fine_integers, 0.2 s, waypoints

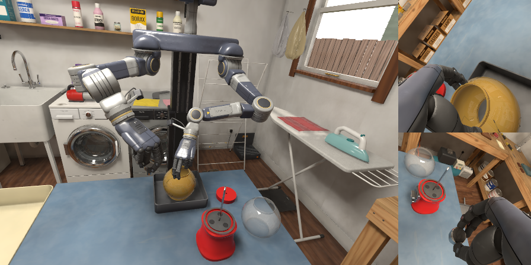R 644 -220 1134, 0 0 -100, 60 80 0, 18, tips 15 31 124, 24 67 125, 6 60 125, -10 43 56, -22 42 51. L 437 -85 954, 0 0 -100, -88 47 0, 72, tips 15 -5 125, 24 -92 125, 6 -92 125, -10 -43 56, -22 -42 51. Base. Camera 1120 -219 1468, -87 25 -43, 24 97 9
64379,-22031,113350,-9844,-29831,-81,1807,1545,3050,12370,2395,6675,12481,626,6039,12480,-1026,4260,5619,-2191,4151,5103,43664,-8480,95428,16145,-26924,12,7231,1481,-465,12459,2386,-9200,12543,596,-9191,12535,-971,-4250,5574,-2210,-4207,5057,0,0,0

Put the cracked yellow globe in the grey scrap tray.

64389,-22016,113385,-9847,-29833,-67,330,1858,4669,11859,2184,5447,12154,632,5726,12340,-1061,4210,5578,-2131,4083,5121,43610,-8417,95049,16145,-26933,-4,5774,1641,-2847,12305,2278,-8050,12574,606,-8115,12429,-980,-4267,5562,-2150,-4128,5128,0,-1,-3
